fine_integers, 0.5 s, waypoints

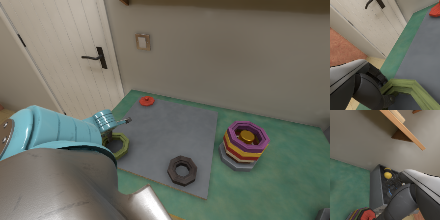R 540 -89 520, 0 0 -100, 100 0 0, 96, tips 15 -12 123, 21 106 124, 4 106 125. L 156 586 52, 0 0 -100, 14 -99 0, 18, tips 15 -30 124, 20 -63 125, 4 -63 124. Base. Camera 103 68 617, 45 60 -66, 80 -60 0
53979,-8909,52034,22215,22210,8,9600,1503,-1200,12308,2122,10563,12425,404,10632,12533,15614,58596,5193,-31328,-2127,-2,1823,1499,-2957,12385,2023,-6256,12462,387,-6304,12439,0,0,0

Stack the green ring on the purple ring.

53993,-8934,52025,22217,22212,9,9600,1500,-1198,12309,2123,10560,12426,403,10630,12534,23357,52301,10516,-31449,728,103,366,1726,-5172,11630,2034,-4890,11959,418,-5675,12232,3,-6,0
